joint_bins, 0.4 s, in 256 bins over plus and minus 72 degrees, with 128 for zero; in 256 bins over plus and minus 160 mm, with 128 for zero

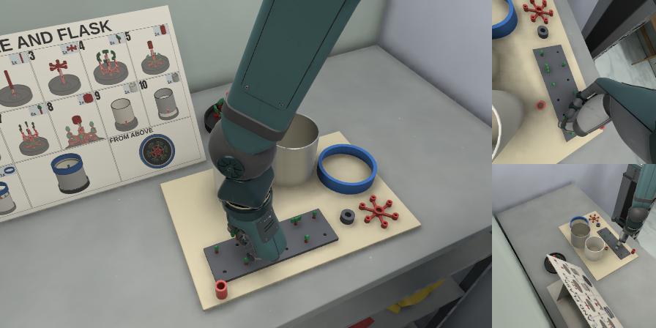R joints -40 58 103 22 -160, 439 282 40, 53 18 -83, -77 -30 -56, 0, tips 21 24 125, 20 39 114, 6 40 63. Torso joints 817. Base. Camera 131 447 573, 61 -34 -72, -50 -87 -1

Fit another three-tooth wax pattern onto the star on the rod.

128 123 129 132 145 0 128 128 128 128 128 128 128 128 128 128 128 128 128
